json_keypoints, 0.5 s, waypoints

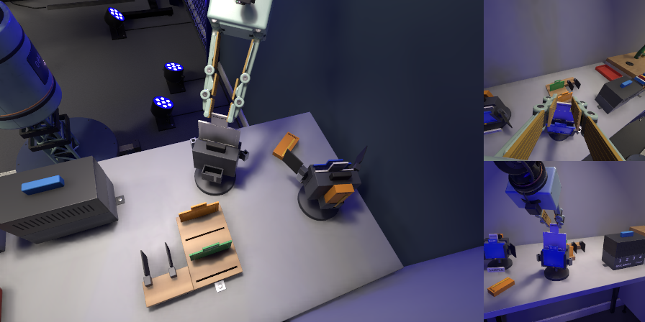R 623 -614 263, -41 -65 -64, -85 53 0, 37. Camera 491 -982 714, 25 44 -86, 94 -34 10
{"arm": {"points": [671.8, -536.0, 339.9, 646.6, -629.4, 263.5, 598.8, -599.3, 263.2]}}

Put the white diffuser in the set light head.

{"arm": {"points": [671.8, -536.1, 331.5, 642.6, -627.0, 255.1, 602.8, -601.9, 255.0]}}
